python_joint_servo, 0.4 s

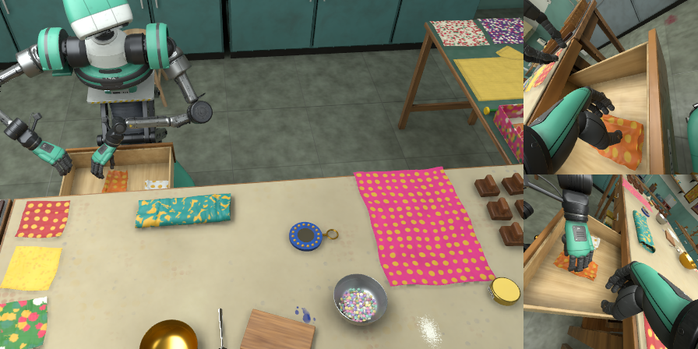R joints 58 68 -52 114 98 -64 -36, 444 -187 895, -1 0 -100, 29 96 0, 23, tips 15 28 124, 21 65 125, 4 66 125, -12 66 122, -28 68 109. L joints 42 30 -72 120 25 -66 23, 351 -64 765, 5 2 -100, -56 83 -1, 42, tips 15 -18 124, 21 -75 126, 4 -75 125, -13 -76 122, -28 -77 109. Torso joints 225. Base. Camera 1759 421 2270, -66 8 -75, 10 99 1
right.servo_j([1.004, 1.188, -0.912, 1.995, 1.708, -1.122, -0.628])
right.gripper.move(0.023)
right.move_thumb(0.015, 0.028, 0.124)
right.move_index(0.021, 0.065, 0.125)
right.move_middle(0.004, 0.066, 0.125)
right.move_ring(-0.012, 0.066, 0.122)
right.move_little(-0.028, 0.068, 0.109)
left.servo_j([0.742, 0.520, -1.258, 2.100, 0.439, -1.159, 0.404])
left.gripper.move(0.042)
left.move_thumb(0.015, -0.018, 0.124)
left.move_index(0.021, -0.075, 0.126)
left.move_middle(0.004, -0.075, 0.125)
left.move_ring(-0.013, -0.076, 0.122)
left.move_little(-0.028, -0.077, 0.109)
torso.move(0.225)
base.move(0.000, 0.000, 0.000)

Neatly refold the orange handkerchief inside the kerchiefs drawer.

right.servo_j([0.960, 1.448, -0.841, 2.121, 1.772, -1.008, -0.484])
right.move_thumb(0.015, 0.027, 0.125)
right.move_index(0.021, 0.066, 0.125)
right.move_little(-0.028, 0.067, 0.109)
left.servo_j([0.686, 0.478, -1.212, 2.091, 0.298, -1.272, 0.609])
left.move_thumb(0.015, -0.019, 0.124)
left.move_ring(-0.012, -0.076, 0.122)
left.move_little(-0.027, -0.078, 0.109)
